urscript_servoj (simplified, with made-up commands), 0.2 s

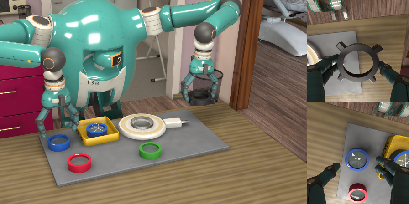R joints 99 80 -68 113 96 -88 -49, 470 -258 71, -1 0 -100, -26 97 0, 83, tips 0 -50 146, 12 49 147, -12 49 147. L joints 115 84 -84 115 -77 84 136, 460 258 103, 0 0 -100, 16 99 0, 84, tips 0 52 145, 12 -48 147, -12 -49 146. Torso joints 399. Base. Camera 1617 -475 719, -82 39 -43, 41 91 3
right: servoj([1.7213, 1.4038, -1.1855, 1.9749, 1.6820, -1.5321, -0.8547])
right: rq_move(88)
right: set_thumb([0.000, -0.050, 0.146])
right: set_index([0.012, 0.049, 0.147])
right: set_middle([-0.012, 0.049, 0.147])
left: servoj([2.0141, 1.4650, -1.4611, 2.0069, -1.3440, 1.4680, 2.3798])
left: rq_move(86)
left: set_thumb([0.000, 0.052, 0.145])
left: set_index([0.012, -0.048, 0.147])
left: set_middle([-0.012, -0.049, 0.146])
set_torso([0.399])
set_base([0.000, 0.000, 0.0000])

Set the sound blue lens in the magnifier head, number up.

right: servoj([1.6948, 1.3922, -1.1958, 1.9663, 1.6544, -1.5072, -0.8255])
right: rq_move(89)
left: rq_move(116)
left: set_thumb([0.000, 0.015, 0.140])
left: set_index([0.012, -0.018, 0.142])
left: set_middle([-0.012, -0.018, 0.142])
